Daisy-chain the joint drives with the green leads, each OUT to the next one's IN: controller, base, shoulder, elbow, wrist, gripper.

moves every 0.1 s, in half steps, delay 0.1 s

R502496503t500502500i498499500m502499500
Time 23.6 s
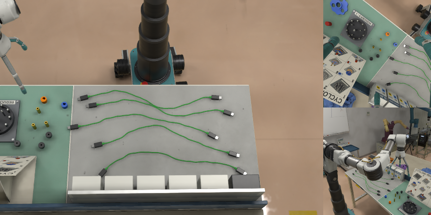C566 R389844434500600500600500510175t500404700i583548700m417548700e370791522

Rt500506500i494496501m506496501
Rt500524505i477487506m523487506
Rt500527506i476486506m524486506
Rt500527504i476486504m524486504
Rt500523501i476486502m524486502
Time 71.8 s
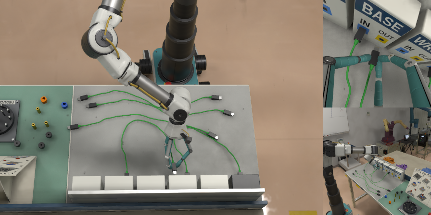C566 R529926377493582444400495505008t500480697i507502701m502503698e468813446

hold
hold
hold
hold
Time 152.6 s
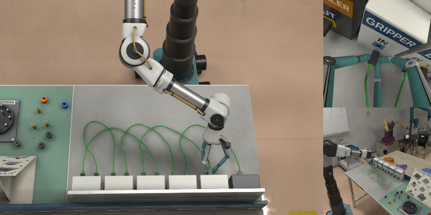C566 R564928373493581442400496507007t500479698i505502699m498503699e494832448

R501496483499500503500
R501496478499500506500
R501496476500500507500
R501496476499500510500t500527490i463479477m535478477
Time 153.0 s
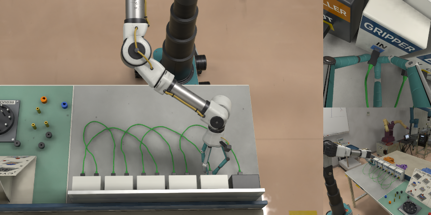C566 R564928370493581442400496507007t500479698i505502699m498502699e496832448

R499496479499500510500t500531488i459476473m540476473
R498496485497500511500t500535486i455474469m544473469
R497498492498500501500t500536485i453473466m546472466
R497498499497500492500
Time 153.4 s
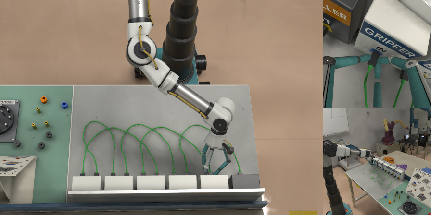C566 R565928368489581443401491506007t500479697i504503699m498503699e500832448

R497498502i454473467
R497498502499502494500
hold
hold
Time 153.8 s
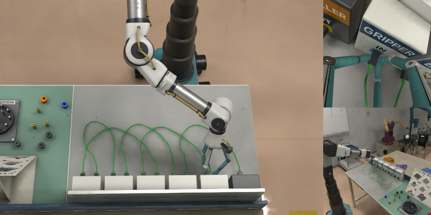C566 R565928369492581442400494506006t500479697i504502699m498503699e498832447

hold
Rt500489500i503502500m494502501
Rt500485500
Rt500485500
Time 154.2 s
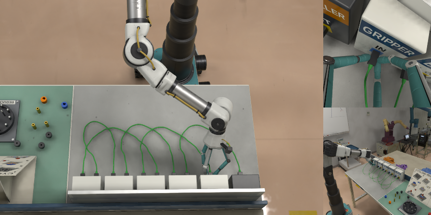C566 R564928369491581442400494507011t500475697i505503699m496503699e498832447

Rt500492501
Rt500502501
Rt500505502
hold
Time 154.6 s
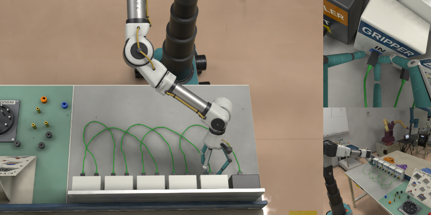C566 R564928368491581442400494507022t500464698i507504699m493505700e498832447

Rt500502501
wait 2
R502476511
R501456521
R500430545
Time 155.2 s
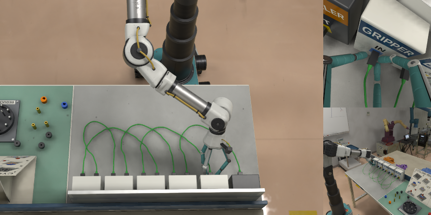C566 R564928369491581442400494507019t500469699i507504699m493505700e497832447

R500414568
R501402589
R501396596
R499398597
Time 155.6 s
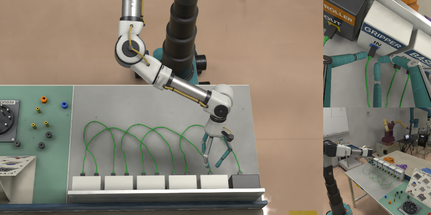C566 R564915378492581442400495506019t500469699i507504699m492505700e490826445

R499404590
R501422573
R501444554
R502468529
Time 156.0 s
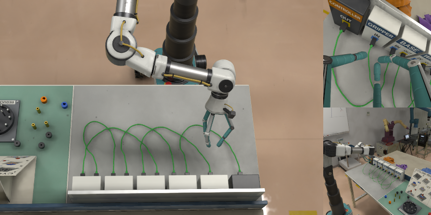C566 R564899392492581442400495506019t500469699i507504699m492505700e484819444

R502484515
hold
hold
hold
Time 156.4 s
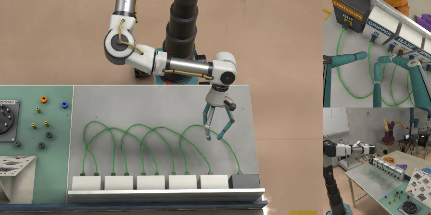C566 R564895396491581442400494507019t500469699i507504699m492505700e483817444

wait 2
Ri505503500m495502500
Ri510506500m490505500
Rt500494500i514508500m486508500
Rt500488500i515509500m485509500
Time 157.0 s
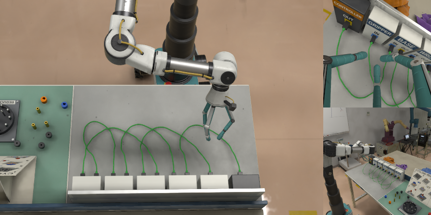C566 R564895396491581442400494507026t500469699i512507699m488507700e483817444

Rt500484500i515509500m485509500
Rt500483500i515509500m485509500
Rt500483500i515509500m485509500
Rt500483500i516509500m485509500
